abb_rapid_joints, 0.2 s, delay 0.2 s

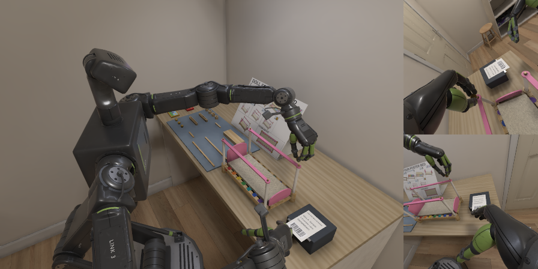R joints 53 79 -55 99 -58 55 -164, 448 -288 180, -25 71 -66, 97 18 -18, 96, tips 15 -12 123, 21 106 124, 4 106 125, -13 107 122, -28 104 102. L joints 97 -1 -88 33 110 -63 -32, 647 -56 234, 1 -1 -100, -47 88 -1, 7, tips 15 -35 125, 24 -56 125, 6 -59 126, -10 -41 63, -21 -40 57. Torso joints 349. Base. Camera 271 -718 839, 4 82 -57, 99 -10 -7
T_ROB_R: MoveAbsJ [53.4,78.5,-54.9,99.2,-57.5,55.0,-164.3], vmax, fine, tool0;
T_ROB_R: g_MoveTo 96.0;
T_ROB_R: Set_thumb [15.0,-12.0,123.1];
T_ROB_R: Set_index [21.1,105.6,124.2];
T_ROB_R: Set_middle [4.0,106.3,125.3];
T_ROB_R: Set_ring [-12.5,106.7,121.6];
T_ROB_R: Set_little [-28.1,104.4,102.2];
T_ROB_L: MoveAbsJ [96.6,-0.8,-87.6,33.2,110.2,-63.3,-31.5], vmax, fine, tool0;
T_ROB_L: g_MoveTo 7.3;
T_ROB_L: Set_thumb [14.9,-35.3,125.2];
T_ROB_L: Set_index [24.2,-55.7,125.4];
T_ROB_L: Set_middle [6.1,-59.4,125.9];
T_ROB_L: Set_ring [-9.6,-40.6,62.7];
T_ROB_L: Set_little [-21.4,-39.5,56.6];
Set_torso [349.5];
Set_base [0.0,0.0,0.0];

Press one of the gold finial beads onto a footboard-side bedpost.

T_ROB_L: MoveAbsJ [96.3,-2.6,-87.2,30.0,110.1,-63.2,-33.1], vmax, fine, tool0;
T_ROB_L: g_MoveTo 0.0;
T_ROB_L: Set_thumb [15.0,-40.1,123.4];
T_ROB_L: Set_index [23.9,-54.7,125.0];
T_ROB_L: Set_middle [5.7,-55.8,124.3];
T_ROB_L: Set_ring [-9.7,-40.7,62.6];
T_ROB_L: Set_little [-20.9,-39.5,57.4];
Set_base [0.0,-0.1,0.0];
